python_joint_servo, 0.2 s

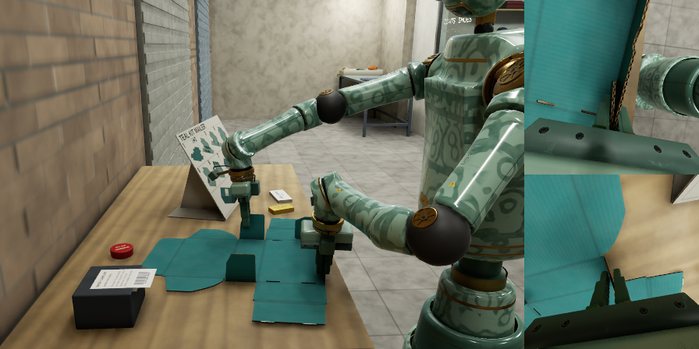R joints 80 7 -98 37 118 -89 60, 589 -132 53, -9 1 -100, -7 -100 -1, 10. L joints 47 33 -71 106 81 -90 1, 390 83 27, 2 -26 -96, -100 0 -2, 8. Torso joints 350. Base. Camera 476 1043 525, 6 -96 -27, -100 -6 0
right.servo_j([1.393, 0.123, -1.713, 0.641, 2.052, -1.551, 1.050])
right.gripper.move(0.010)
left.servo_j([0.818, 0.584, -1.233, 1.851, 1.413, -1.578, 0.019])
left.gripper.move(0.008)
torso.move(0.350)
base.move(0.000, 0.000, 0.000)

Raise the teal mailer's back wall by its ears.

right.servo_j([1.393, 0.119, -1.712, 0.635, 2.053, -1.554, 1.047])
right.gripper.move(0.008)
left.servo_j([0.822, 0.580, -1.236, 1.847, 1.419, -1.587, 0.023])
left.gripper.move(0.000)
